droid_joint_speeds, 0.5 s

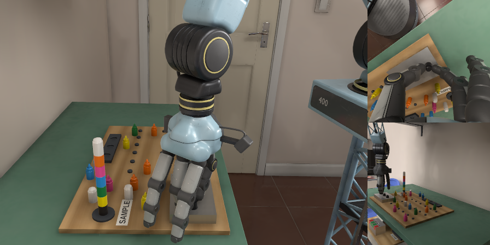R joints -1 29 13 128 -16 25 -18, 546 109 60, -1 0 -100, 71 71 -1, 13, tips 0 -19 176, 30 98 176, 0 17 178, -30 95 176. Torso joints 506. Camera 679 599 425, -20 -90 -39, -98 21 3

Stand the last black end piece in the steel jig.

[0.00, 0.00, 0.00, 0.00, 0.00, 0.00, 0.00, 0.88, 0.000, -0.015, 0.003, 0.000, 0.000, 0.000, 0.000, 0.018, 0.005, 0.000, 0.000, 0.000, 0.000]
